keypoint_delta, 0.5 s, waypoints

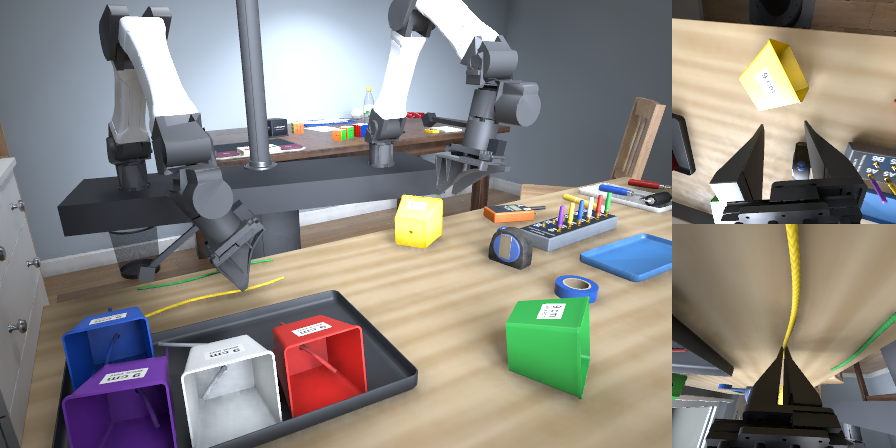R -170 350 687, 52 83 22, -39 1 92, 2. L 216 244 875, -18 98 -7, 75 19 64, 54. Camera 364, -1 34 94, 100 3 0

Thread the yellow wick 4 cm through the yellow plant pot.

R500500500498500505501500496 L523507534452496491523493464
